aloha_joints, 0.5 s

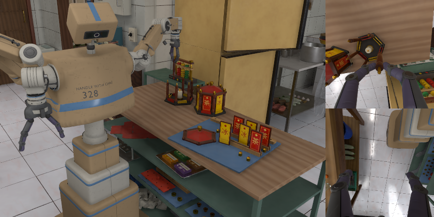R joints -9 138 21 128 -59 38 63, 289 -372 243, 0 0 -100, 0 100 0, 126, tips 0 -74 146, 0 74 147. L joints 33 131 -119 45 -35 78 23, -185 749 267, 1 0 -100, -97 24 -1, 11, tips 0 14 145, 0 -14 146. Torso joints 430. Base. Camera 1321 -744 790, -68 63 -38, 67 74 1
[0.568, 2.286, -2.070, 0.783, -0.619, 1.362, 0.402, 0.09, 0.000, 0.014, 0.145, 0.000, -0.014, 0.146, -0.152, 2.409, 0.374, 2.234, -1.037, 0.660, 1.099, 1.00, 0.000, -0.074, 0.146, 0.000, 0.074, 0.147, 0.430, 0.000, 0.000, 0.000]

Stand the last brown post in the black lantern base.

[0.824, 2.223, -2.154, 0.864, -0.634, 1.086, 0.400, 0.00, 0.000, -0.004, 0.137, 0.000, 0.012, 0.133, -0.152, 2.409, 0.373, 2.234, -1.038, 0.659, 1.099, 1.00, 0.000, -0.074, 0.146, 0.000, 0.074, 0.147, 0.430, 0.000, 0.000, 0.000]
